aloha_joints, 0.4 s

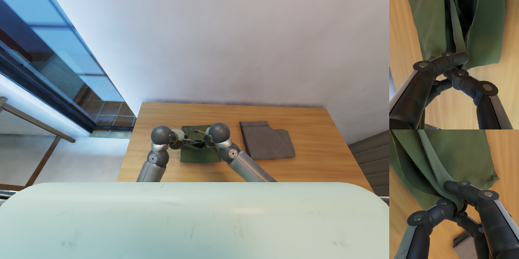R joints 3 20 -45 126 20 -99 45, 424 -79 166, 33 4 -94, 91 -27 31, 2, tips 0 1 142, 23 -4 143, 0 20 147, -23 -10 140. L joints -14 2 -25 129 12 -92 -1, 412 61 168, 33 -24 -91, -91 17 -37, 0, tips 0 -5 141, 23 10 141, 0 -17 149, -23 -6 142. Torso joints 884. Base. Head 0 60. Camera 128 0 797, 49 0 -87, 0 -100 0
[-0.246, 0.033, -0.439, 2.254, 0.215, -1.604, -0.009, 0.00, 0.000, -0.005, 0.141, 0.023, 0.010, 0.141, 0.000, -0.017, 0.149, -0.023, -0.006, 0.142, 0.045, 0.350, -0.777, 2.203, 0.342, -1.724, 0.777, 0.01, 0.000, 0.001, 0.142, 0.023, -0.004, 0.143, 0.000, 0.020, 0.147, -0.023, -0.010, 0.140, 0.884, 0.000, 0.000, 0.000, 0.000, 1.049]

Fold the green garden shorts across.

[-0.242, 0.025, -0.432, 2.244, 0.215, -1.604, -0.018, 0.00, 0.000, -0.021, 0.130, 0.023, 0.013, 0.139, 0.000, 0.008, 0.140, -0.023, -0.007, 0.143, 0.043, 0.341, -0.766, 2.193, 0.344, -1.722, 0.762, 0.00, 0.000, 0.020, 0.128, 0.023, -0.011, 0.140, 0.000, 0.000, 0.141, -0.023, -0.011, 0.140, 0.884, -0.001, -0.001, 0.000, -0.002, 1.048]
